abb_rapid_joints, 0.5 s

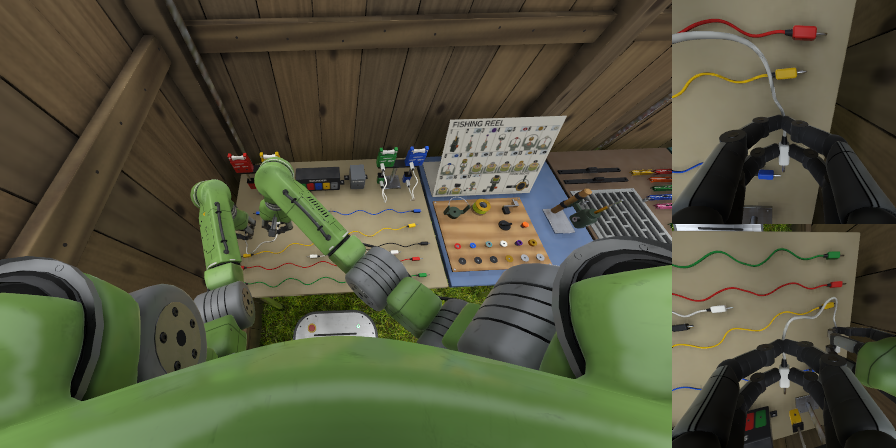R joints -43 -1 63 44 49 -120 -2, 422 174 158, 1 20 -98, 4 98 20, 0, tips 19 -5 146, 18 4 146, -18 11 145, -18 -11 145. L joints 18 -23 66 51 38 -114 -69, 448 319 56, 1 0 -100, -3 100 0, 0, tips 18 2 145, 18 -6 147, -18 -10 145, -18 12 145. Torso joints 788. Base. Camera 96 0 814, 45 -2 -90, -4 -100 0
T_ROB_R: MoveAbsJ [-43.4,-1.4,63.1,43.9,48.7,-119.7,-1.7], vmax, fine, tool0;
T_ROB_R: g_MoveTo 0.0;
T_ROB_R: Set_thumb [18.7,-4.9,145.6];
T_ROB_R: Set_index [18.4,3.7,146.0];
T_ROB_R: Set_middle [-18.4,10.7,145.3];
T_ROB_R: Set_ring [-18.4,-10.8,145.4];
T_ROB_L: MoveAbsJ [18.2,-23.4,66.4,51.2,37.8,-114.3,-68.6], vmax, fine, tool0;
T_ROB_L: g_MoveTo 0.0;
T_ROB_L: Set_thumb [17.9,1.8,145.4];
T_ROB_L: Set_index [18.4,-6.4,147.0];
T_ROB_L: Set_middle [-18.4,-10.1,145.3];
T_ROB_L: Set_ring [-18.4,11.5,145.4];
Set_torso [788.3];
Set_base [0.0,0.0,0.0];

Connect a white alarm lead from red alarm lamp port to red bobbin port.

T_ROB_R: MoveAbsJ [-43.7,-0.2,61.9,43.4,49.2,-119.0,-4.1], vmax, fine, tool0;
T_ROB_R: Set_thumb [18.5,33.0,114.8];
T_ROB_R: Set_index [18.4,-46.5,94.7];
T_ROB_R: Set_middle [-18.4,-39.3,101.3];
T_ROB_R: Set_ring [-18.4,39.8,100.2];
T_ROB_L: MoveAbsJ [18.6,-21.9,64.2,52.0,38.2,-114.8,-70.9], vmax, fine, tool0;
T_ROB_L: Set_thumb [18.0,-35.0,114.6];
T_ROB_L: Set_index [18.4,46.3,94.1];
T_ROB_L: Set_middle [-18.4,39.5,100.3];
T_ROB_L: Set_ring [-18.4,-38.6,100.6];
